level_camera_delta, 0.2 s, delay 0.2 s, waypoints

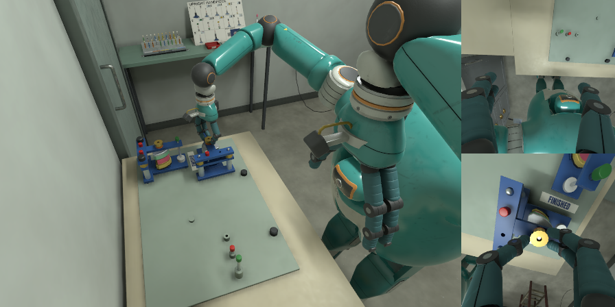R -89 575 737, 0 100 0, -64 0 77, 26, tips 0 -22 144, 12 21 145, -12 22 146. L 155 301 248, 0 100 0, -30 0 95, 126, tips 0 75 145, 12 -74 147, -12 -74 147. Base. Camera 707, -2 66 75, 100 2 0

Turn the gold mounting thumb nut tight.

R500500501500444500499t500500500i500499500m500498501 L501500501500500500500 B500500500
